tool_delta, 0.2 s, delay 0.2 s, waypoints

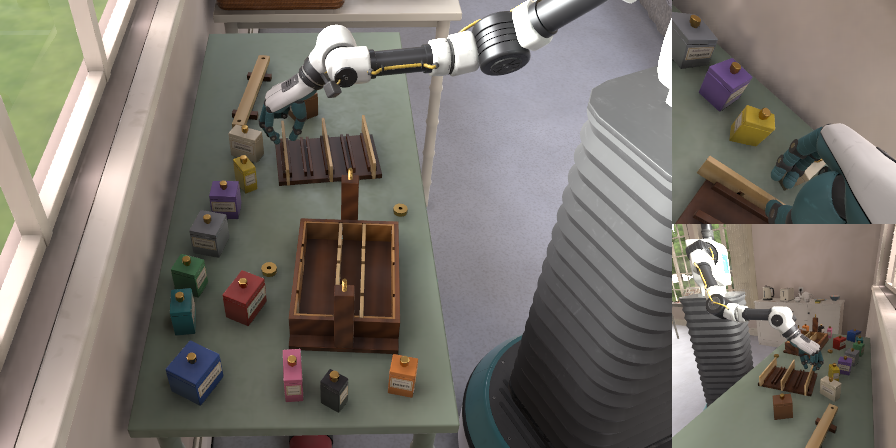R -108 948 1233, -4 100 -1, -99 -4 -12, 18, tips 15 30 124, 24 63 125, 6 63 125, -10 40 66, -21 40 59. Base. Camera 1030, 0 70 71, 100 0 0

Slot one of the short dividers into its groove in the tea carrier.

R500499515500500501500t500500500i500500499m500501500r500500500l500500500 B500499500
